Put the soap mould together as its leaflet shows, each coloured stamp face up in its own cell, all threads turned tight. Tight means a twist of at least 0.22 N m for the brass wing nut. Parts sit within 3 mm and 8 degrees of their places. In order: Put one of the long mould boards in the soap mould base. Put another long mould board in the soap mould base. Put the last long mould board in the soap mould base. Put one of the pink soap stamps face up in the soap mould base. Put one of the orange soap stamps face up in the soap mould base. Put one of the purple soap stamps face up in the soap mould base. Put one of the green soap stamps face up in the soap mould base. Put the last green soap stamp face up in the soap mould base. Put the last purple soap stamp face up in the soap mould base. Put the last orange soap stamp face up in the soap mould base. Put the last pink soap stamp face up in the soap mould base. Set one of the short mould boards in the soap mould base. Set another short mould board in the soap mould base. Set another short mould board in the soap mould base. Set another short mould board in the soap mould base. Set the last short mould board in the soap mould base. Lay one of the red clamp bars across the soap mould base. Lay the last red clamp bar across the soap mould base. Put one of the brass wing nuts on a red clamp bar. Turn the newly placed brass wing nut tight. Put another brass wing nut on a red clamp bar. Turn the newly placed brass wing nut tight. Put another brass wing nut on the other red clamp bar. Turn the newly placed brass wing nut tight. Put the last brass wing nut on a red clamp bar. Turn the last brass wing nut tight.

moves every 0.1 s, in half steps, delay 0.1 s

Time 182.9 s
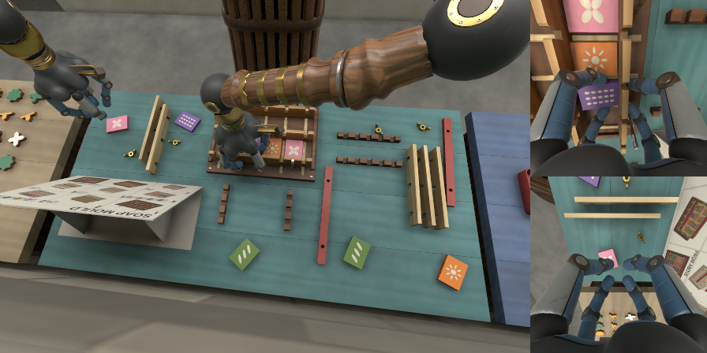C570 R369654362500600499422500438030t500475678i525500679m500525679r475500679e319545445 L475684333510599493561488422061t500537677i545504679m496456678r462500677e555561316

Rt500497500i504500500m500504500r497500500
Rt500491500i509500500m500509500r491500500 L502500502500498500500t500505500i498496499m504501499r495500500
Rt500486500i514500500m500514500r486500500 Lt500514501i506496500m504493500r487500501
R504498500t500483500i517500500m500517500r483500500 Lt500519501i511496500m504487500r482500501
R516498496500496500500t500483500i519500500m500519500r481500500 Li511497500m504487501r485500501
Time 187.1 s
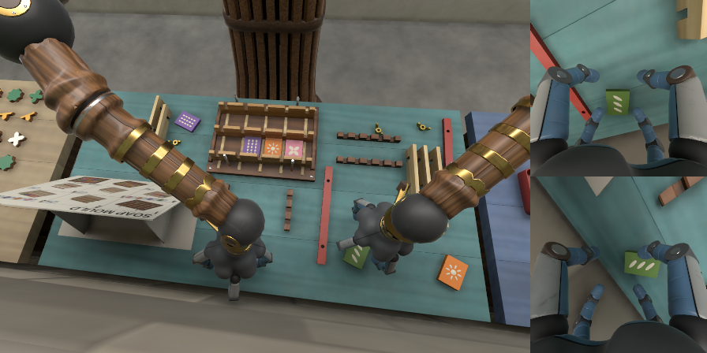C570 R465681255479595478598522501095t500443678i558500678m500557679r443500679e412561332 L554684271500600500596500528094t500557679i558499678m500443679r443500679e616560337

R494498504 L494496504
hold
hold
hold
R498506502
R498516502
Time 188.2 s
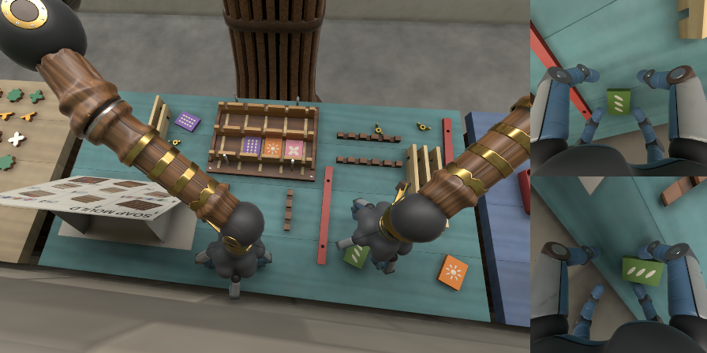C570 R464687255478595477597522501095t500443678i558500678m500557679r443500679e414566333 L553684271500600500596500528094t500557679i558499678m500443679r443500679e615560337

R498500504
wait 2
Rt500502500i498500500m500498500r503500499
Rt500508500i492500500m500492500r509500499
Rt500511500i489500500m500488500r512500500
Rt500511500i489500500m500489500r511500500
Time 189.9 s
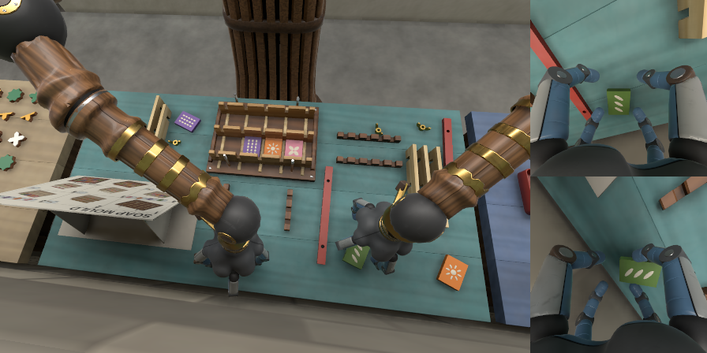C570 R464679256481595477598521505073t500454678i548498678m498547678r456500678e409559333 L553684271500600500596500528094t500557679i558499678m500443679r443500679e615560337

R491422576508480494500e434440511
R490438602510476492500e422446521
R488460620512474492500e420466527
R488478626512472492500e426476529
R488494628512470492500e432488531
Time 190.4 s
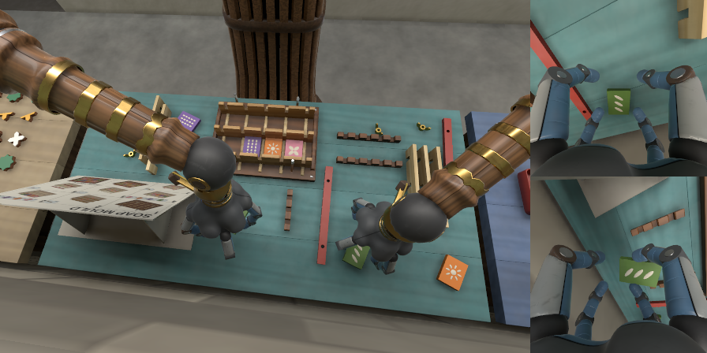C570 R462660279490598481595515526073t500454678i548498678m498547678r456500678e388543338 L553684271500600500596500528094t500557679i558499678m500443679r443500679e615560337

R488496628510470490500e432494533
R488500632510472490500e437500535
R488502630508474492500e446498533
R490502622506478492500e452498531
R492500610506482494500
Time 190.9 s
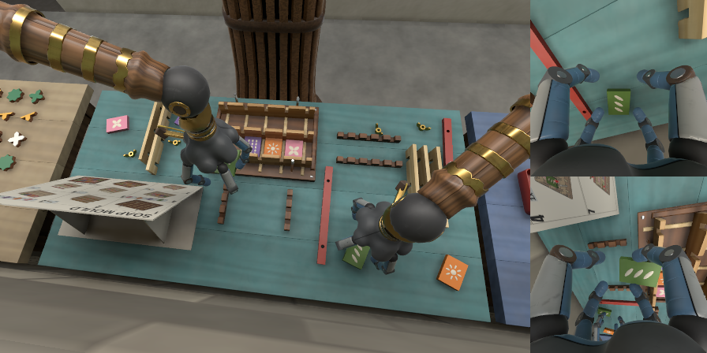C570 R460660314503599487585505552073t500454678i548498678m498547678r456500678e370539347 L553684271500600500596500528094t500557679i558499678m500443679r443500679e615560337

R493500588506486496500
R495506566504492496500
R497526536
R498542512
R498542502
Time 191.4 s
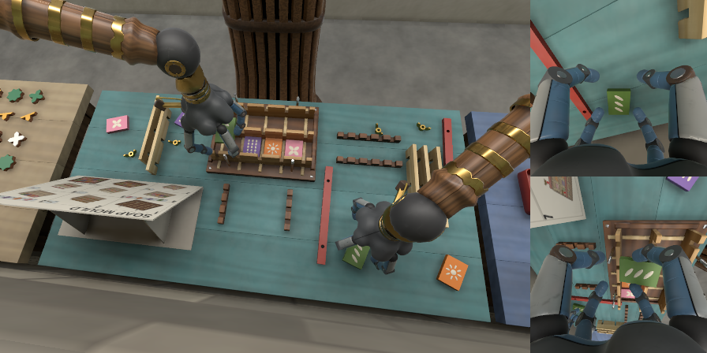C570 R458662335508599489579500561073t500454678i548498678m498547678r456500678e362543353 L553684271500600500596500528094t500557679i558499678m500443679r443500679e615560337

R500528502e510518494
R500514502
hold
hold
hold
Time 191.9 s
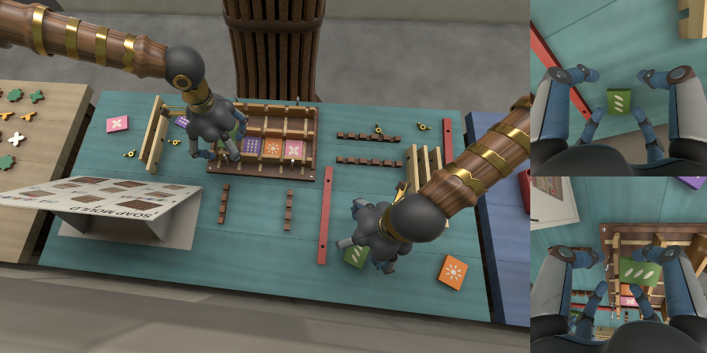C570 R458669335508599490580500561073t500454678i548498678m498547678r456500678e363547352 L553684271500600500596500528094t500557679i558499678m500443679r443500679e615560337

hold
hold
hold
R500498502
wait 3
R498506500502498500500
R496514496504498502500
R498516498504500502500
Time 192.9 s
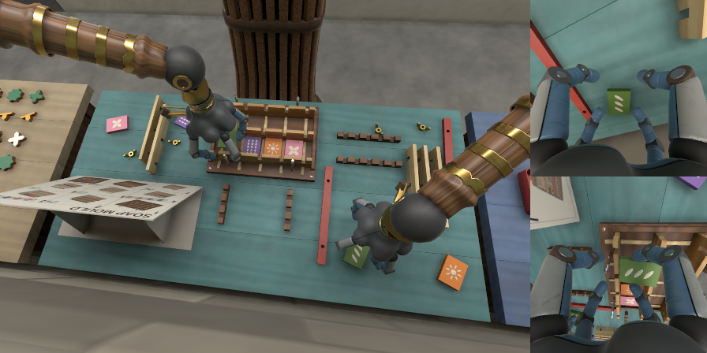C570 R458670335508599491579499561073t500454678i548498678m498547678r456500678e363547352 L553684271500600500596500528094t500557679i558499678m500443679r443500679e615560337

R498516502
R498520502
R498526502
R498532504
R498532502
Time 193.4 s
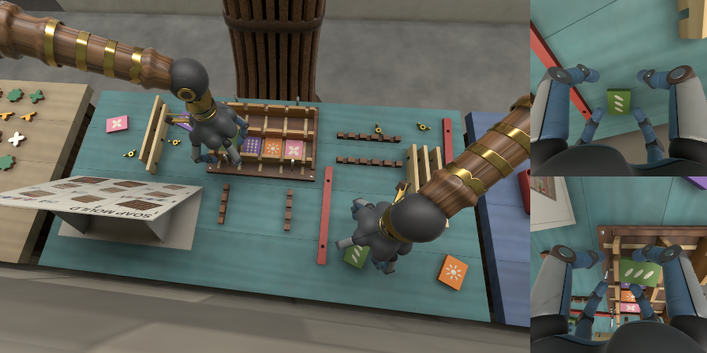C570 R458676334507599493579499561073t500454678i548498678m498547678r456500678e365552351 L553684271500600500596500528094t500557679i558499678m500443679r443500679e615560337

R498528502
R498526502
R500518502
R500510502
hold
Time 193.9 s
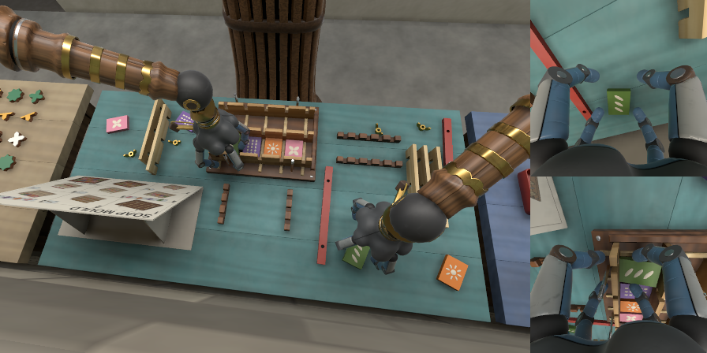C570 R458684334507599493579499561073t500454678i548498678m498547678r456500678e366558351 L553684271500600500596500528094t500557679i558499678m500443679r443500679e615560337

hold
hold
hold
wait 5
L498506502
Rt500498501i500502500m502500500r498500500 L498516502500498500500
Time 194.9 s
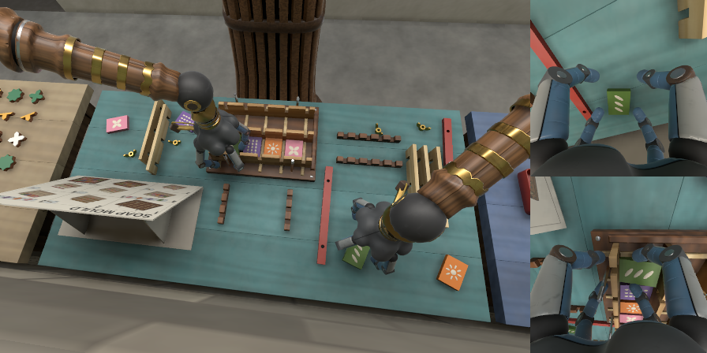C570 R458684334507599493579499561073t500454678i548498678m498547678r456500678e366558351 L553684271500600500596500528094t500557679i558499678m500443679r443500679e615560337

R498500502500498500500t500494501i504502501m502504501r493500501 L498524502
Rt500492501i506502501m502507501r491500501 L498526500
Ri506502501m502507501r492500501 L500522502498500500500
R500500504i506501501m501507501 L498514502
Ri506501501m501507500 L500504502
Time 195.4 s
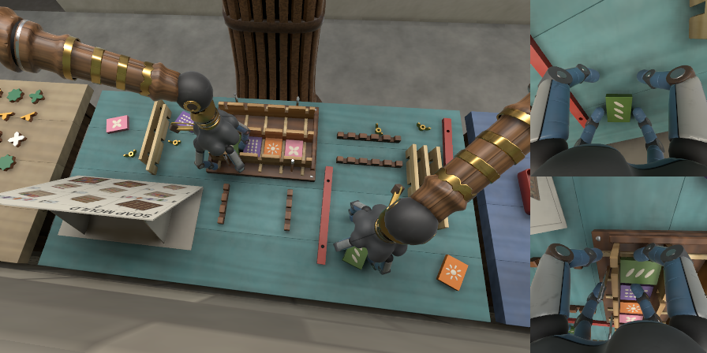C570 R458684334507599493579499562084t500447679i551499678m500550679r448500678e366558351 L553690271500600500596500529094t500557679i558499678m500443679r443500679e614565337

Ri506501501
Rm499507501
hold
Ri504500501 L498498502
Ri504500501
R500498502t500497500i507500501m498509501r496500500 Lt500498500i498501500m500503500r503500500
R500486504i508500501m498510501e500488498 Lt500492500i492501500m500509500r509500500
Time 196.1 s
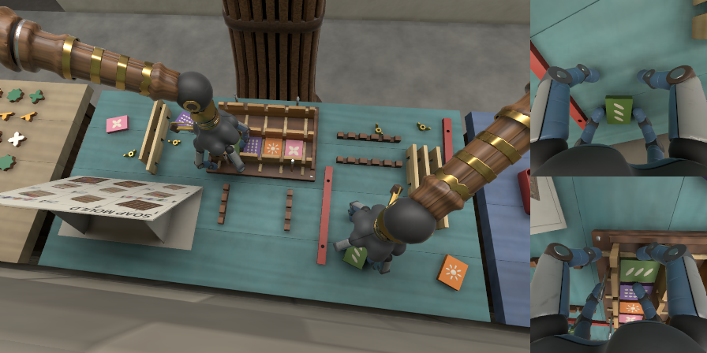C570 R458684334507600493579499562087t500446679i554501678m501553678r446500679e366558351 L553691271500600500596500529094t500557679i558499678m500443679r443500679e614566337

R500470504t500497500i504500500m497510501r497500500e502476496 Lt500489500i489500500m500512500r512500500
R500446502i499499499m499502500e496462498 Lt500489500i489500500m500512500r512500500
R500430502i497499500m500496500e490448500 Lt500490501i489500501m500500499r502500500
R498430502m501495500e494448500 Lt500501500i499500500m499503499r503499499
R496442504500504500500i498500500e490458504 Lt500501499i499500499m498506498r506499498
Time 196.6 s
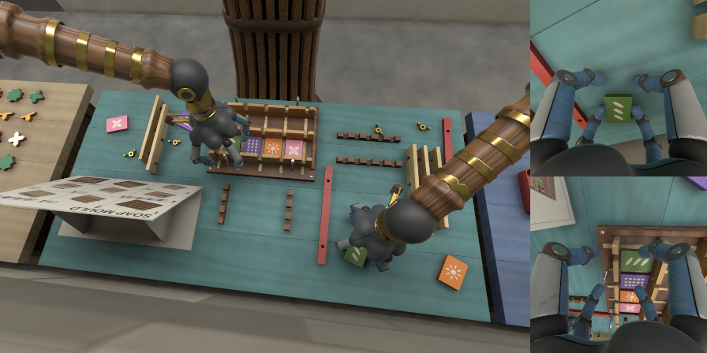C570 R458673335507599492579499562099t500443679i559500679m499561679r443500679e365549351 L553691271500600500596500529072t500544679i546500679m502452680r453501680e614566337

R490466510502514498500e482482512 Lr506499498
R482488518502526496500e474504520 L498496502
R476498526504540496500 L498486502
R472498530504552496500 L498470502500498500500e498480494
R472498530504560494500 L496456506
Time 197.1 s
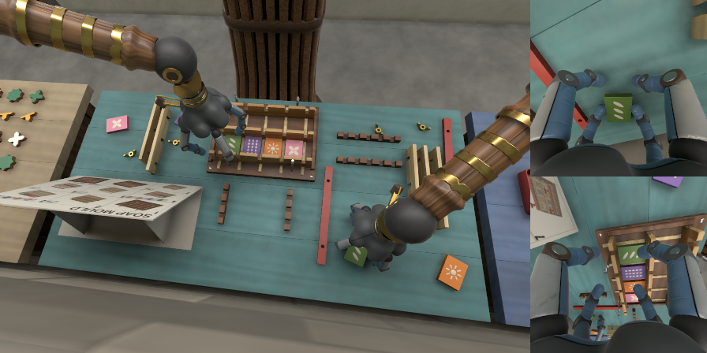C570 R455665338508599493589496545095t500443679i558500679m500558679r443500679e358546356 L553690271500600500596500529072t500545678i545500678m502453679r454503679e614565337

R474498530504562494500 L494444512500498500500
R476500526506562494500 L488430528500494500500
R478500526506562494500 L483424546500492500500e520448506
R478500526506564494500 L471432570500492500500
R478500524506564494500 L461446593500492500500
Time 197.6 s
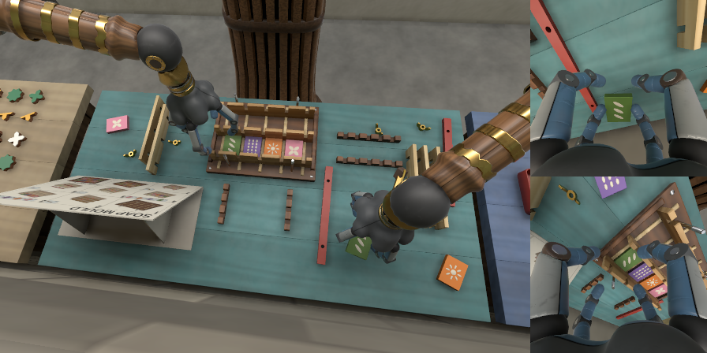C570 R448665345509599492598490486095t500443679i558500679m500558679r443500679e346558369 L551674276500600499594501534072t500545678i545500678m502453679r454503679e619553339

R478500522506564494500e473542552 L456464607502490500500
R480500522506562494500e477538550 L452482613502488500500
R482500522506562494500 L450494613502488500500
R480500522506564494500 L452500615502488500500e500514500
R480500520506562494500 L452500617502486500500e494520496
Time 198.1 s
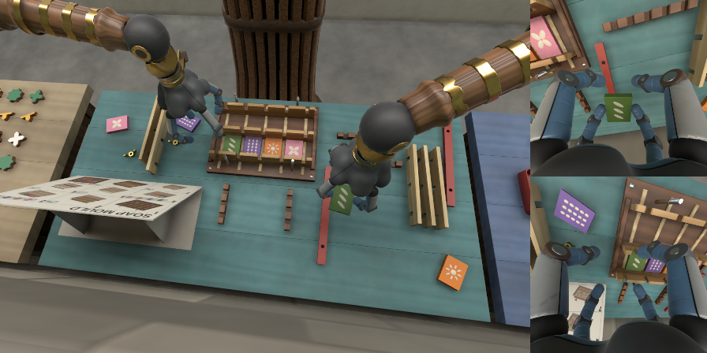C570 R443665351511599492571487430095t500443679i558500679m500558679r443500679e338571386 L538665305500600498590500543072t500545678i545500678m502453679r454503679e624548342

R482502522506562494500 L450498617502486500500e488528492
R482504522506564494500 L452500615500488500500e486532490
R482506520506562494500 L454500615500488500500
R482506522508562494500 L452500615502490500500
R482508522508562494500 L452502613502490500500
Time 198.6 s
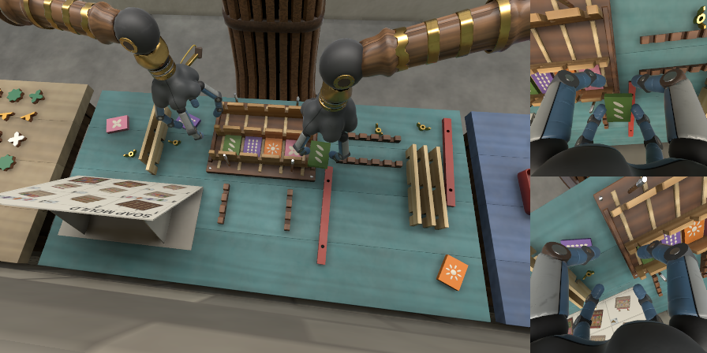C570 R437665357512599491516489402095t500443679i558500679m500558679r443500679e334585405 L525665337500600498584501555072t500545678i545500678m502453679r454503679e621556340

R482510520508562494500 L456504607500492500500e458558481
R484512520508564494500 L461506597500494500500e454554481
R484516520508564494500 L469510576502494500500
R484518520508562494500 L477512556
R486522518508562494500 L488516532
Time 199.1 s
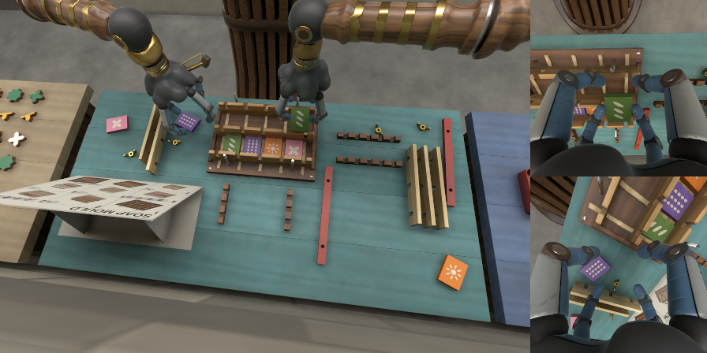C570 R432669362514599491455498411095t500443679i558500679m500558679r443500679e336599426 L513667364500600498579501561071t500545678i545500678m502453679r454503679e610572336

R488526516508562494500 L498518512
R490530514508560494500e529544562 L502512504
R492532512508558494500e531540554
R494530508508548496500e529534542
R498526506506536496500e514514518
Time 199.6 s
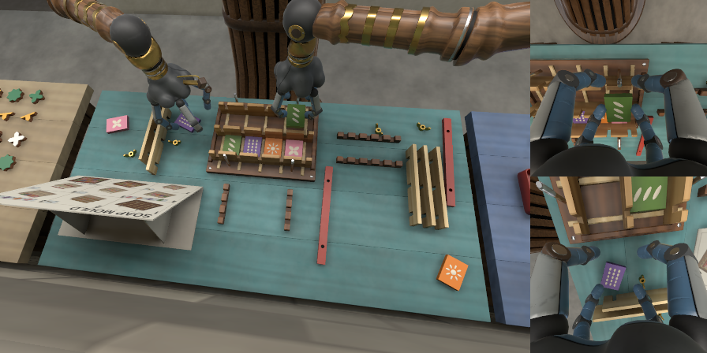C570 R429677366515598491413509452095t500443679i558500679m500558679r443500679e344612445 L512670368500600499579500561071t500545678i545500678m502453679r454503679e607577336

R500520504504526498500e496494498
R500516502502518498500e496496496
R500508502500510500500
hold
hold
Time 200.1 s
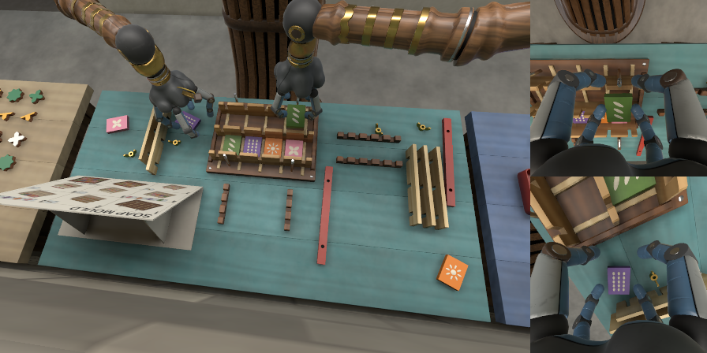C570 R428682367515598491404512475095t500443679i558500679m500558679r443500679e345614448 L512671368500600499579500561071t500545678i545500678m502453679r454503679e607577336

hold
hold
hold
L502500500
R502500502
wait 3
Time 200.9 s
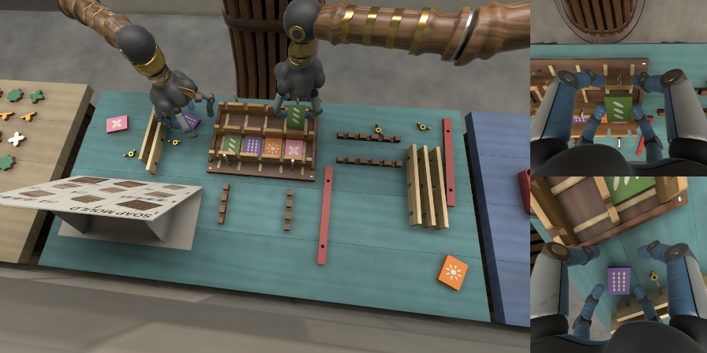C570 R429682367515598491404512475095t500443679i558500679m500558679r443500679e345614448 L512671368500600499579500561071t500545678i545500678m502453679r454503679e607577336

L502500502
L504506502496500500500
L504514504494502500500
L504516504
L502516502
L500520502
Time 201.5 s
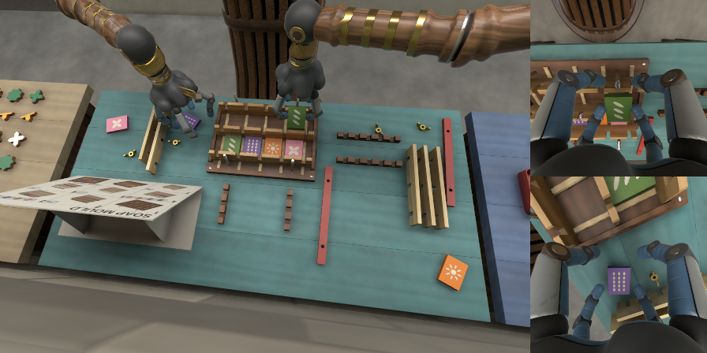C570 R429682367515598491404512475095t500443679i558500679m500558679r443500679e345614448 L512674368501600496580502560071t500545678i545500678m502453679r454503679e607578337

L500526502
L502530502
L502532502
L500530502
L500526502
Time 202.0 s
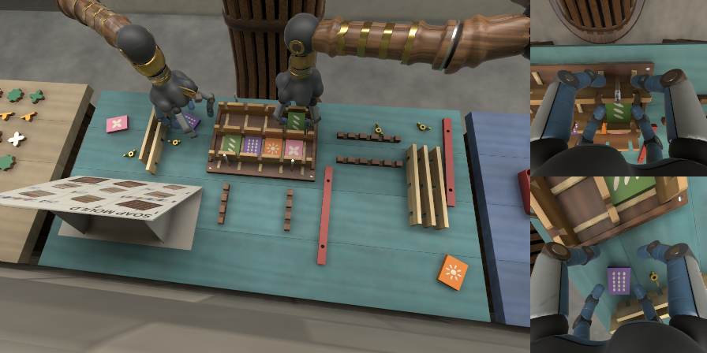C570 R429682367515598491404512475095t500443679i558500679m500558679r443500679e345614448 L512682368501600496580502560071t500545678i545500678m502453679r454503679e607582338

L502518502e498502500
L502510500
hold
hold
R502506500
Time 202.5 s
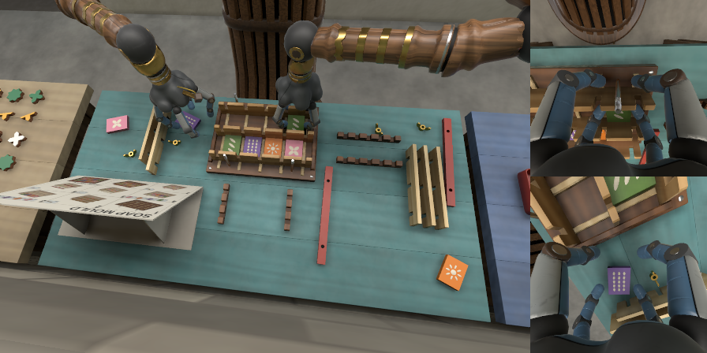C570 R429682367515598491404512475095t500443679i558500679m500558679r443500679e346613448 L512685368500600497580502560071t500545678i545500677m502453679r454503679e606584339

R500514500 Lt500502500i502500500m498502499r501497499
R500522500502500500500 L502502500498498500500t500507501i507500501m498496500r496497500
R500528500 Lt500509501i509500501m498493500r492497500
R502522502 L502502502t500510501i510499502m498493500r493498500
R502514502 Lt500509501i510499502m498495500r494499500
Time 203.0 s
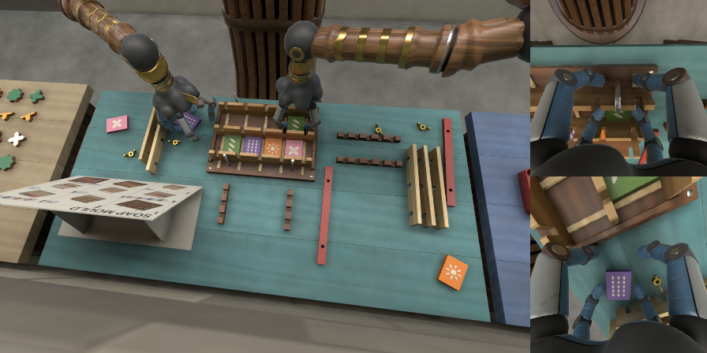C570 R428688366515599492404513475095t500443679i558500679m500558679r443500679e346615448 L512685368500600497579502561081t500549678i548500677m501449679r449500679e606584339

Lt500505501i510500502m499498500r498500500
Lt500500501i511500502
Li511500503
Lt500498500i511500503
Li511500503
Li512500503
Rt500502500i497500500m500497500r503500500 L500500502t500503500i515500503m500497500r498500500
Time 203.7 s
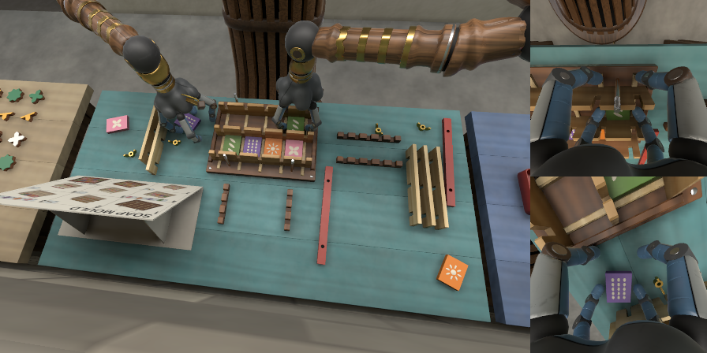C570 R429689366515598491404513475095t500443679i558500679m500558679r443500679e347615448 L512685368500600497579502561089t500554679i552500678m500446679r445500679e607584339

Rt500508500i492500500m500491500r508500500 L500490502i516500503r497500500
R500500502500498500500t500512500i488500500m500488500r512500500 L500474504i514500502
Rt500512500i488500500m500487500r512500500 L500446502i498500499
Rm500492500r507500500 L502428502i492500498
Rt500499499i499500498m499496498r503501498 L502422502i491500499e506460486
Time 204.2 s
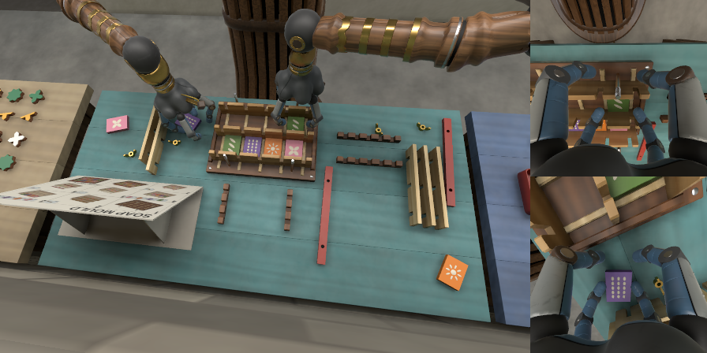C570 R428689366515598492404513474073t500455679i546500679m501548680r452498679e346615448 L512677368500600496579502561094t500557679i565500680m500443679r443500679e607581338

Rt500498499i500500498m498496497r503502498 L502428500e508456484
L510450494
R502496502 L520474482500502500500i499500500
R502484502498498500500m498497499 L539490461
R504470502498494502500 L557496443502504500500
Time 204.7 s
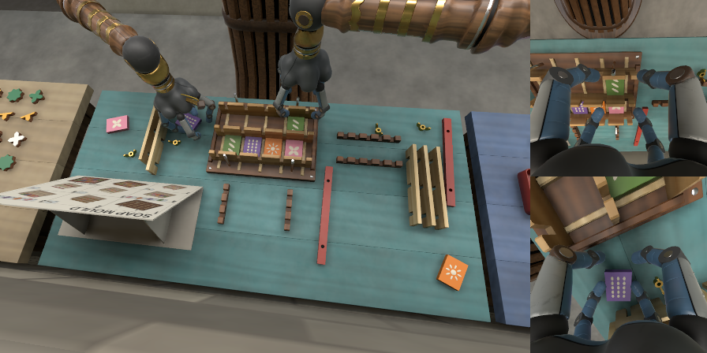C570 R429689366515598492404513474072t500454678i544500677m502546678r452498678e346615448 L515663364500600496580502560095t500557679i558500679m500443679r443500679e611571337

R506454502500484502500 L571498427502506500500
R512442500498472502500 L581500415500506500500e571422543
R524432502498460504500 L585500411500508500500e563420543
R538428503498450506500 L585498411500510500500e553430543
R552434503496444506500 L585498411500510500500e543436539
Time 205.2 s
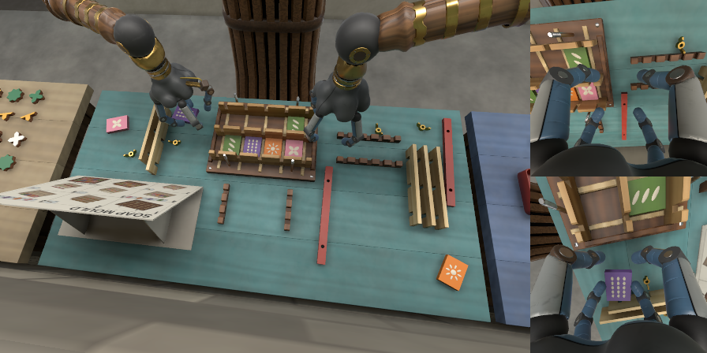C570 R432674367515599493414509450073t500454678i544500677m502547678r452498678e342610439 L536663342500600497584501555095t500557679i558500679m500443679r443500679e629551347

R566446505496438504500 L585498411500510500500e532444532
R574460505498436504500 L585498411500510500500e522454528
R576472505498434504500 L585498411500510500500e518466524
R578482505496434502500 L585498411500510500500e512474518
R578490505496436502500e546486385 L585498411498512500500e508480512
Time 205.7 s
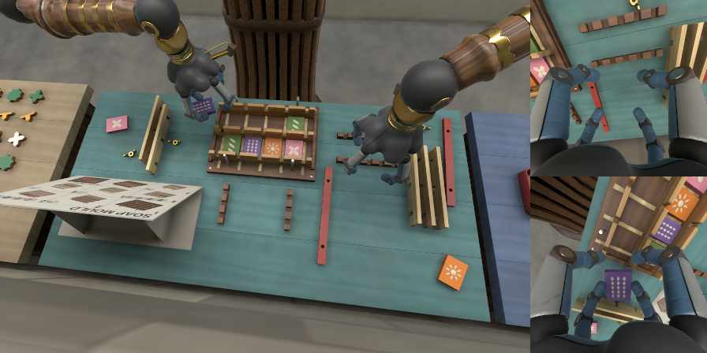C570 R452662367513599499459504409073t500454678i544500677m502547678r452498678e345605407 L560663316500600499589501546095t500557679i558500679m500443679r443500679e638537356

R578496505498436502500e556484387 L583498413498512500500e506490508
R578498507498436500500e562484395 L585496413500510498500e502500502
R582500507498436498500 L583498411500510498500e498512496
R586502507498436498500 L583498411498512500500e498514496
R588506505498438498500 L583498413498512500500e492518488
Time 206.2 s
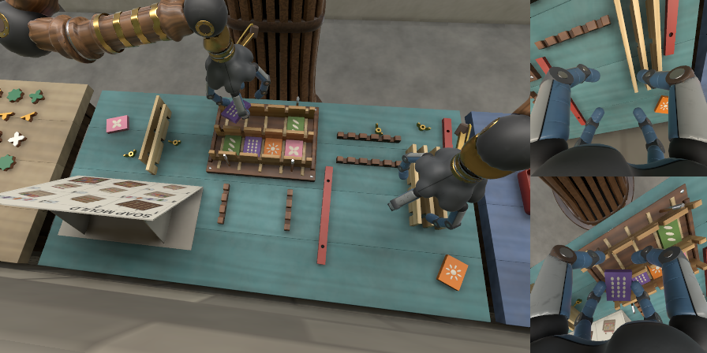C570 R475661369510599504521502402073t500454678i544500677m502547678r452498678e362601376 L584663290499600499593501536095t500557679i558500679m500443679r443500679e640535359

R588510507498442498500 L583500413498510498500
R576516507498456496500 L581508413498510498500
R558524505500468496500 L577520415498508498500e474550468
R530526504500482498500 L567540425498508498500e463560459
R506524502 L555556437498506498500
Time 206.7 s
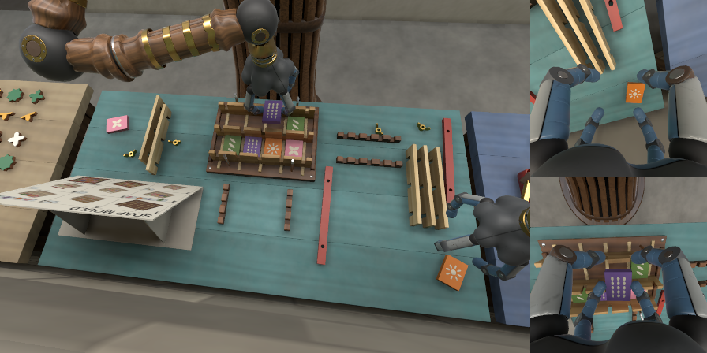C570 R495666370509599508561501421073t500454678i544500677m502547678r452498678e384599357 L607667265498600500596502527095t500557679i558500679m500443679r443500679e636544354

R496514502 L537566459498504498500
R496502502500500498500 L520562478498504496500
L506548492
L500530500
L498514504
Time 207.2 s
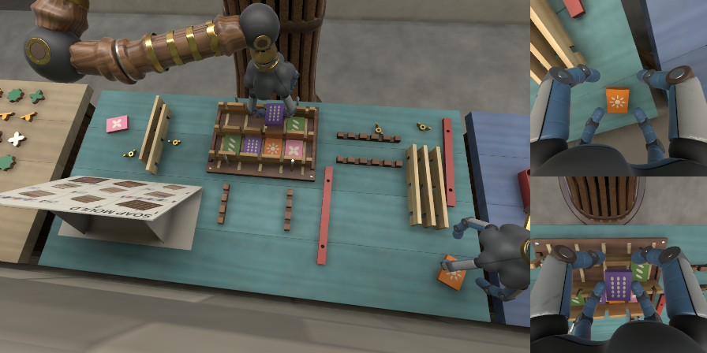C570 R496669370509599508562500422073t500454678i544500677m502547678r452498678e385601358 L615682257499600500597501523095t500557679i558500679m500443679r443500679e628560348

hold
hold
hold
hold
L496498502
L494496502
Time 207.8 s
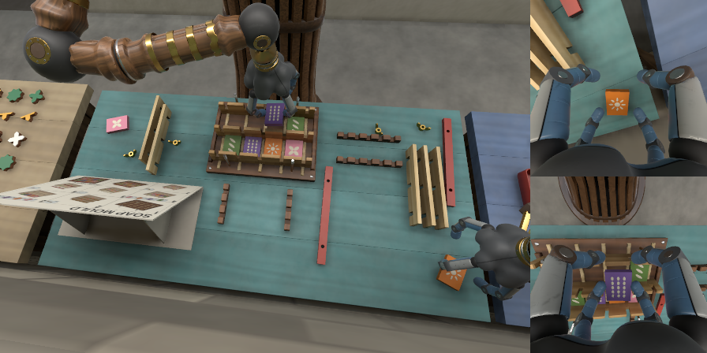C570 R496669370509599508562500422073t500454678i544500677m502547678r452498678e385601358 L615684257500600500597500523095t500557679i558500679m500443679r443500679e628562348

hold
hold
hold
L498496502
R498504504498502500500 Le492500494
R498512506496502500500
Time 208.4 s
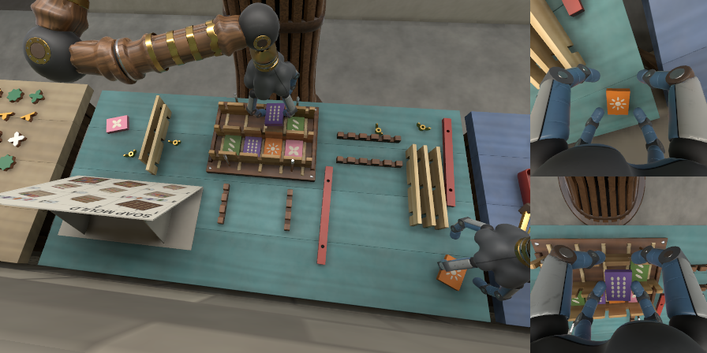C570 R496669370509599508562500421073t500454678i544500677m502547678r452498678e385601358 L615684257500600500597501523095t500557679i558500679m500443679r443500679e628561348

R498516506494502502500
R498516504
R498518502
R498524502
R498530502
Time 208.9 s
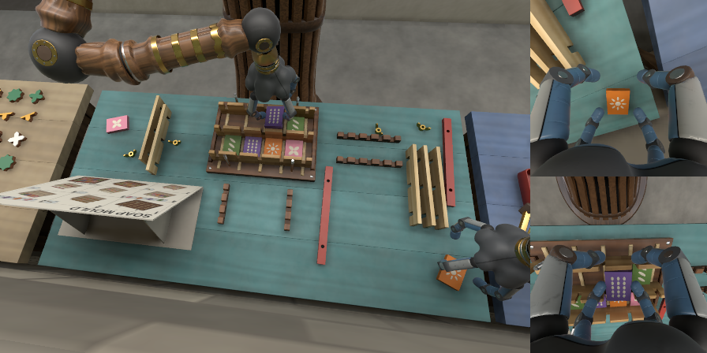C570 R496674370508600505561499421073t500454678i544500677m502547678r452498678e386603359 L615684257500600500597500523095t500557679i558500679m500443679r443500679e628561347

R498532502
R498530502
R498526502e500504502
R498520502e500502502
R498514502e500502502
